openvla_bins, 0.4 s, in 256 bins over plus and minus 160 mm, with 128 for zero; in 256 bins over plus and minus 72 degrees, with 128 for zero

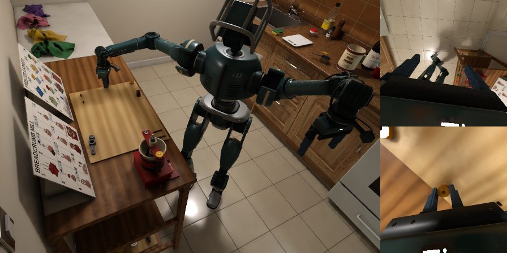R -504 -255 1522, -10 70 71, -3 71 -70, 28. L 394 66 780, -10 70 70, -94 16 -29, 110. Base. Camera 989, 10 -70 -71

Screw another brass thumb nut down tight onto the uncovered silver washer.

165 148 65 130 111 111 1 128 128 128 128 128 128 255 128 128 128
